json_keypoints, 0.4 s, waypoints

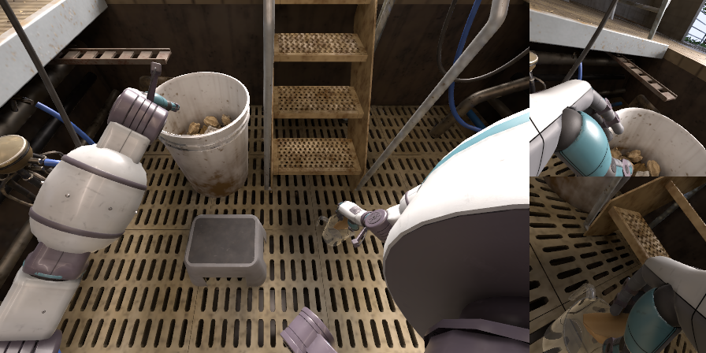R 282 -571 217, -7 -19 -98, 95 -32 -1, 38, tips 21 25 153, 31 79 155, 6 87 154. L 859 -226 695, 34 -68 -65, -89 -45 0, 40, tips 21 -28 153, 30 -89 154, 6 -88 155. Camera 261 -51 1111, 40 -40 -82, -71 -71 0
{"right": {"points": [291.3, -548.2, 334.3, 254.9, -561.3, 217.1, 309.8, -580.1, 216.5], "thumb": [21.2, 24.8, 153.0], "index": [30.5, 79.4, 155.1], "middle": [6.0, 87.1, 153.9]}, "left": {"points": [817.5, -144.4, 773.1, 831.6, -239.6, 695.3, 885.5, -212.4, 695.3], "thumb": [21.5, -27.5, 153.3], "index": [30.2, -88.7, 154.3], "middle": [6.2, -87.9, 154.5]}}

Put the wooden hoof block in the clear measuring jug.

{"right": {"points": [296.2, -549.9, 289.1, 267.3, -565.5, 171.8, 307.9, -579.3, 171.4], "thumb": [24.2, 51.8, 147.0], "index": [29.5, 59.4, 148.1], "middle": [6.0, 78.1, 150.9]}, "left": {"points": [817.5, -144.5, 773.2, 831.4, -239.7, 695.4, 885.6, -212.5, 695.4], "thumb": [21.8, -27.5, 153.3]}}
